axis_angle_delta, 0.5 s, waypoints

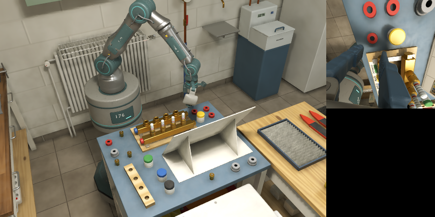R 388 345 947, 0 -3 -100, 90 -44 1, 44. Base. Camera 1512 -313 1973, -72 31 -63, 43 90 -5

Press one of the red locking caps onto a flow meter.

position: -0.3 3.3 -3.9; rotation: 0.19 -0.02 0.98 7.2
base: 0.0 0.0 0.0
